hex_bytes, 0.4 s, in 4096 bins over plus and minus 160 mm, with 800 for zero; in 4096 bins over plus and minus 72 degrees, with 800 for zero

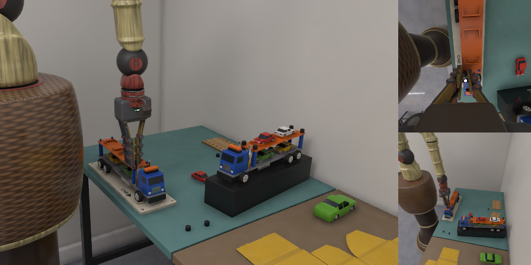R -168 452 1057, 0 100 1, 81 -1 58, 12. Base. Camera 573, 1 33 94, 100 -4 0

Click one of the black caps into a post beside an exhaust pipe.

8147F780C800800800F2F800800800
